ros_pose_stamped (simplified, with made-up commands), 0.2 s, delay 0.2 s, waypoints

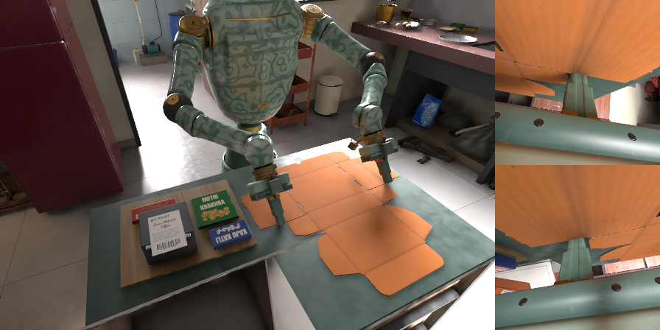R 689 -205 836, 67 2 -74, -4 100 -1, 0. L 678 188 836, 66 3 -75, -5 100 1, 0. Base. Camera 1114 -472 1412, -73 30 -61, 39 92 -2
right_pose: {position: {x: 0.6892, y: -0.2053, z: 0.8357}, orientation: {x: -0.020, y: 0.934, z: 0.004, w: 0.358}}
right_gripper: {position: 0.0000}
left_pose: {position: {x: 0.6782, y: 0.1880, z: 0.8360}, orientation: {x: -0.020, y: 0.935, z: 0.011, w: 0.355}}
left_gripper: {position: 0.0000}
base: {forward: 0.0000, left: 0.0000, turn_left: 0.000}

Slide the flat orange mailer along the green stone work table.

right_pose: {position: {x: 0.6657, y: -0.2031, z: 0.8305}, orientation: {x: -0.019, y: 0.945, z: 0.007, w: 0.327}}
left_pose: {position: {x: 0.6570, y: 0.1902, z: 0.8309}, orientation: {x: -0.015, y: 0.946, z: 0.012, w: 0.324}}
base: {forward: -0.0002, left: 0.0004, turn_left: 0.001}
